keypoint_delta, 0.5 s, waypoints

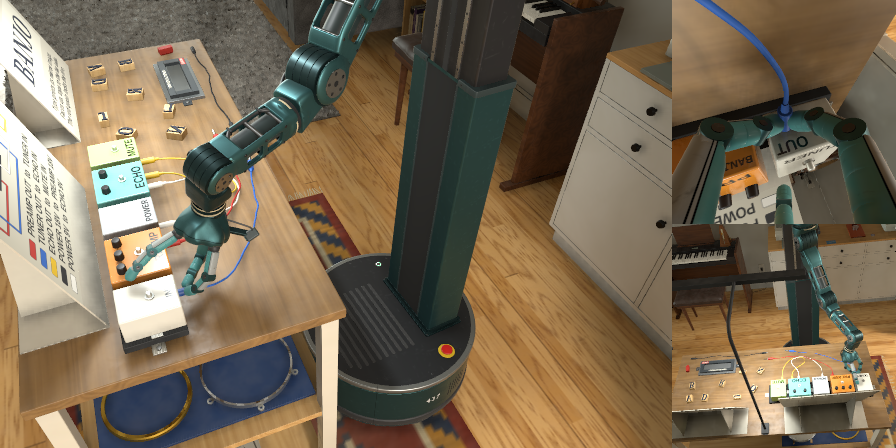R -265 800 703, -33 83 -45, -12 -51 -85, 61, tips 0 -9 149, 11 6 150, -82 48 147. Base. Camera 1668, 1 68 74, 100 -1 0

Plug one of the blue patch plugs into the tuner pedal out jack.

R497501499502510516497489482t500487498i509505499m486508489 B500500501
